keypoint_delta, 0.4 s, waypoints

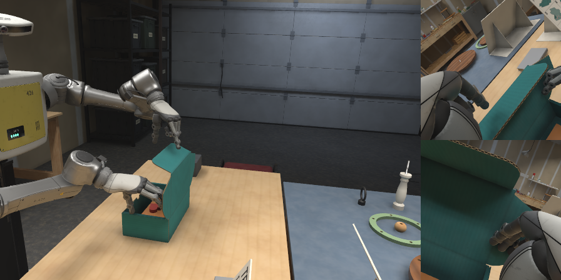R -175 479 872, 42 88 22, 90 -37 -22, 103, tips 9 -8 134, 25 110 135, 6 111 136, -12 111 131. L -141 326 1031, 2 100 -9, -81 7 59, 72, tips 9 11 133, 16 -108 135, 7 -47 80, -11 -43 71. Base. Camera 601, 1 29 96, 100 -4 0

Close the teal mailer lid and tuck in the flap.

R499508501510499498499497500t500501500i500500500m500500500r500500500 L555517584471495471493501488t500500500i500495500m499500500r500500500 B500500500
